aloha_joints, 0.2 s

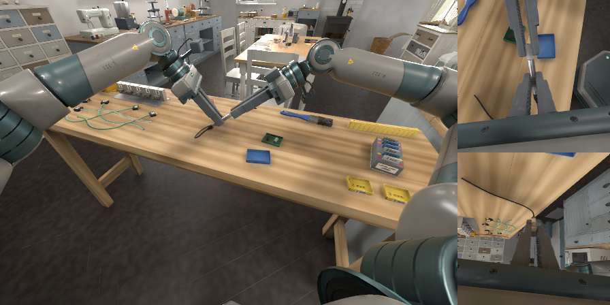R joints 109 75 -96 116 -55 49 -26, 569 -260 150, 35 74 -58, -88 47 8, 11. L joints 97 1 -79 68 -62 78 -47, 590 -214 122, -24 -52 -82, -91 42 0, 10. Torso joints 547. Camera 132 -38 420, 68 -31 -66, -42 -91 0
[1.693, 0.019, -1.380, 1.191, -1.089, 1.361, -0.815, 0.08, 1.903, 1.309, -1.678, 2.026, -0.960, 0.859, -0.446, 0.08, 0.547]

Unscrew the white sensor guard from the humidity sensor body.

[1.692, 0.019, -1.380, 1.191, -1.088, 1.361, -0.814, 0.00, 1.834, 1.309, -1.597, 2.022, -0.974, 0.879, -1.067, 0.00, 0.547]
